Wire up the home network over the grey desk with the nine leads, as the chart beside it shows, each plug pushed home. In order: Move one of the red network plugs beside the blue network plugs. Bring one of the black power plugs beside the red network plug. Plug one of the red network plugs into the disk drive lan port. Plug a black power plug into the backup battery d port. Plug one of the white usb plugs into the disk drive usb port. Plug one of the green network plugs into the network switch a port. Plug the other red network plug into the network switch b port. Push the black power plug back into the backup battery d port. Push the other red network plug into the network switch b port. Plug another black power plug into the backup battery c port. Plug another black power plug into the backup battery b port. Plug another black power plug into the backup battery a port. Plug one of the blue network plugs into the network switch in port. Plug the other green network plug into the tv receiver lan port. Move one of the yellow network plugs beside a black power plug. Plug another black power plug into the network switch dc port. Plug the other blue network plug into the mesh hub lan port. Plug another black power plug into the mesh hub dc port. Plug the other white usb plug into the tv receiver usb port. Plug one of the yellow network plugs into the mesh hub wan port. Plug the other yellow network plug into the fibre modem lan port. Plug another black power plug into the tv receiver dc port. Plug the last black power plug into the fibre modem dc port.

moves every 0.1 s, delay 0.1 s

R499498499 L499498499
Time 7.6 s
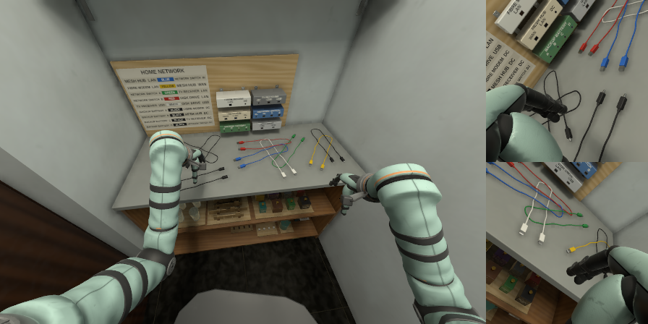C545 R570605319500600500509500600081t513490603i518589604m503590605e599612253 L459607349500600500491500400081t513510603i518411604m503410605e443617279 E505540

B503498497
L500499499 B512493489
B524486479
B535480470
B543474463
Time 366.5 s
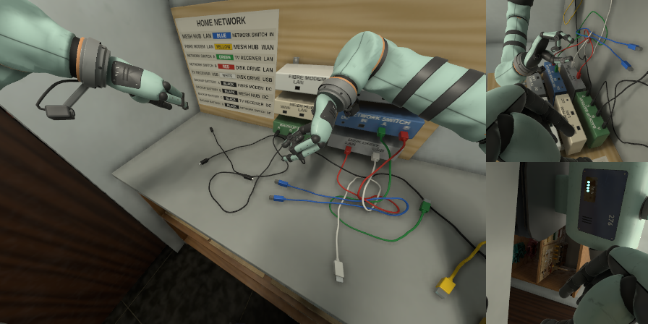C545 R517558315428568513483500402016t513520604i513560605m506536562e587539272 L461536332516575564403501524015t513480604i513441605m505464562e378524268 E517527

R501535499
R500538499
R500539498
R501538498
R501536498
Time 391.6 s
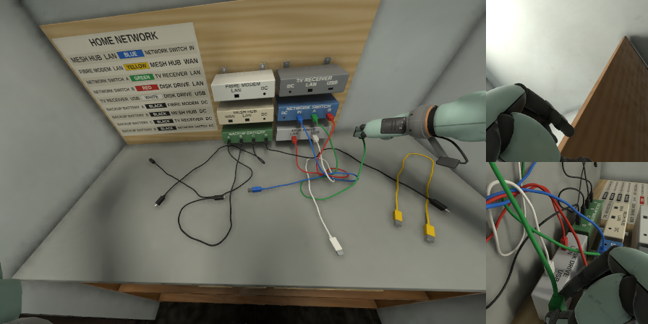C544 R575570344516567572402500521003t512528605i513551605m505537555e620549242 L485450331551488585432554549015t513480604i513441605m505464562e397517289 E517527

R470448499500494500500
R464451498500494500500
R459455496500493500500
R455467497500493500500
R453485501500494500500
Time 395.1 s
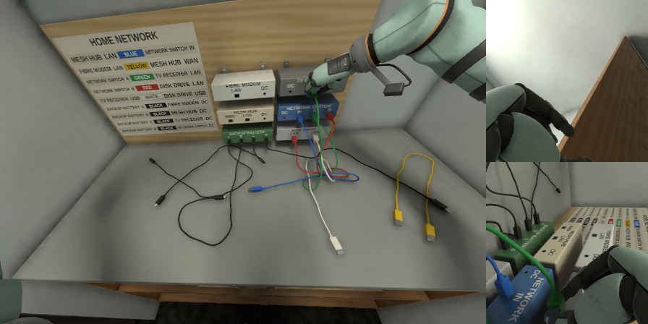C544 R543548360500576565400496504003t513529605i513551605m506537555e593536269 L485450331551488585432554549015t513480604i513441605m505464562e397517289 E517527

R501498502t503527488i505474488
R502498503t503530485i505472485m500501499
R502499503i504471484
R502499503
R502499503501501500500m500500499
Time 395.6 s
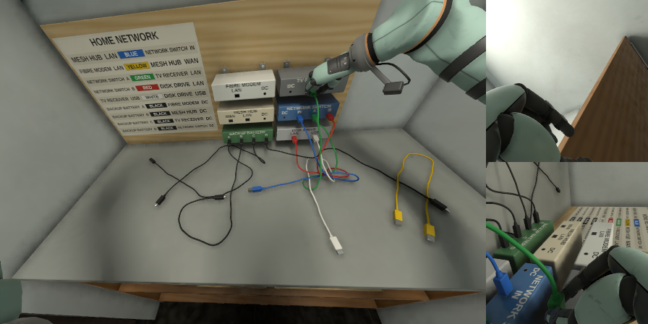C544 R543548361500576565400496504001t513530604i514551605m506538553e592536270 L485450331551488585432554549015t513480604i513441605m505464562e397517290 E517527

R502499504
R502499504
R502500504
R502500504
hold
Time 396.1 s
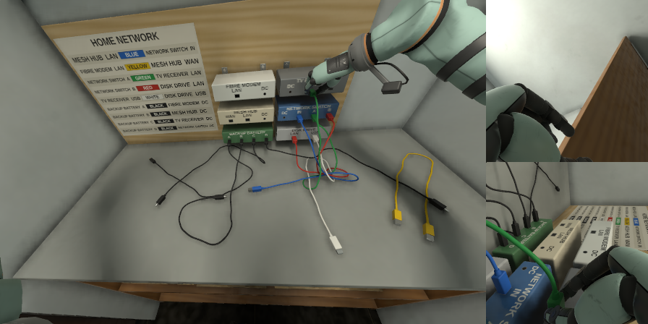C544 R543547362500576565400496504001t514530604i514551605m506538553e591536271 L485450331551488585432554549015t513480604i513441605m505464562e397517290 E517527

hold
R503500504t501530485i505470483
R503501506
R502501506t501530484i505469482
R502501506
R503500505
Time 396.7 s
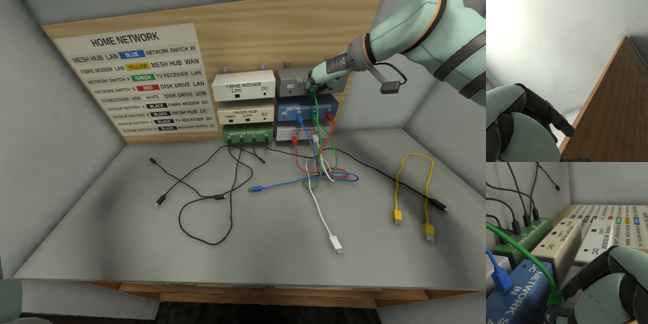C544 R543548363500576565400496504001t514530604i514551605m506538553e590536271 L485450331551488585432554549015t513480604i513441605m505464562e397517290 E517527

R503501506
hold
Rt503531483
hold
hold
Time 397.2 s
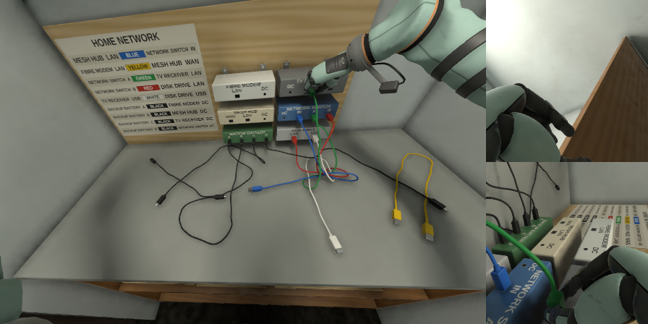C544 R543548364500576565400496504001t515531604i514551605m506538553e589536272 L485450331551487585432554549015t513480604i513441605m505464562e397517291 E517527

R502500502
R501500499
R500499497
R500498495
hold
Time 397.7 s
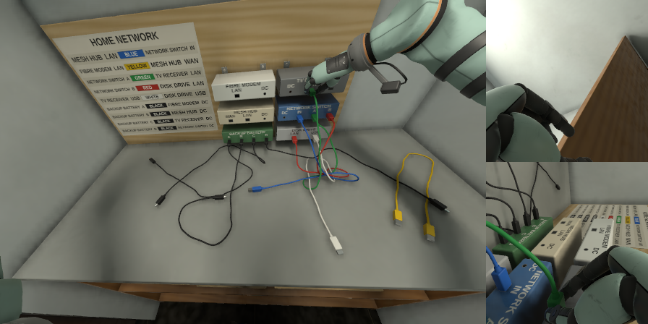C544 R543548363500576566400496504001t514531604i514551605m506538553e590536270 L485450331551488585432554549015t513480604i513441605m505464562e397517290 E517527

Rt503528486i505471485
Rt503526488i504474487
Rt502519492i503481492m500500499
R500498497t502513495i502487495
Rt501505499i500495499m500501500
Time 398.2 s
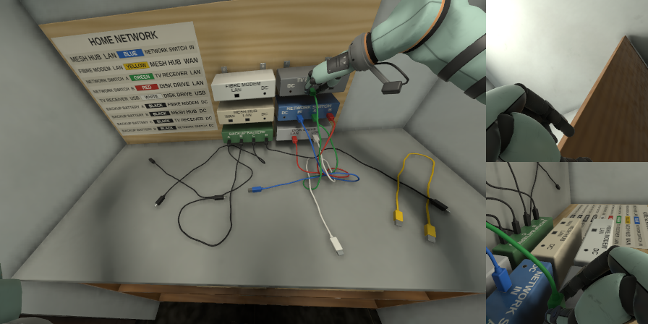C544 R543547362500575566400496504002t513530604i514551606m506538552e591536269 L485450331551488585432554549015t513480604i513441605m505464562e397517289 E517527

Rt499500500i498500500m500500501
Rt500499500i499501500
Rt500499499i499501499
Rt500498499i500502499
Rt500493500i500505500m500500501
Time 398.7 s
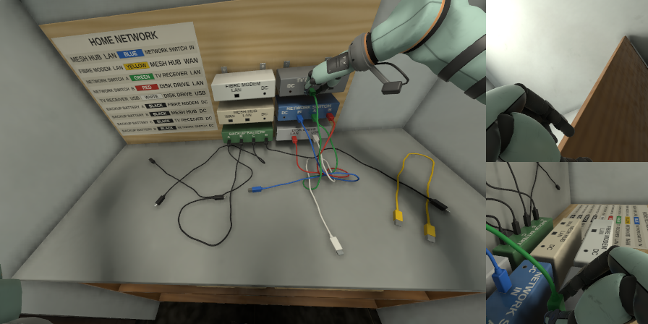C544 R543547362500575566400496504005t513528605i513554606m506538553e591536269 L485450331551488585432554549015t513480604i513441605m505464562e397517289 E517527

Rt500491500i500507500m500501503
Rt500493500i500504500m500498506
Rm500498506
R500497498t500499500m500499506
R500491495
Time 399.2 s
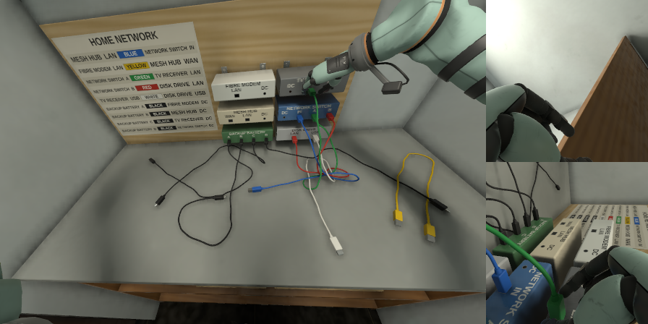C544 R543547362500575566400496504016t513520604i513560605m506536558e591536269 L485450331551488585432554549015t513480604i513441605m505464562e397517289 E517527

R500485491
R500480482
R500477475
R500480476
R500486482
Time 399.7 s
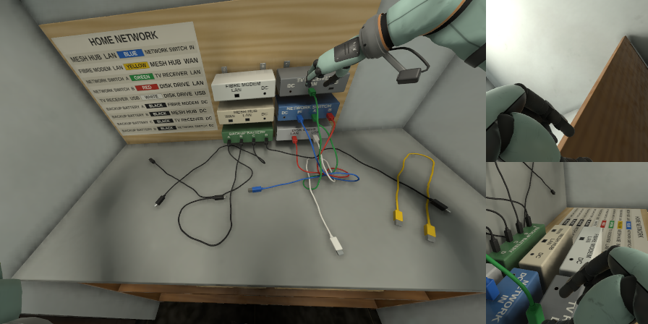C544 R543539355500575566400496505016t513519604i513560605m506537562e595532266 L485450331551488585432554549015t513480604i513441605m505464562e397517289 E517527

R500492490
hold
hold
hold
R500493493
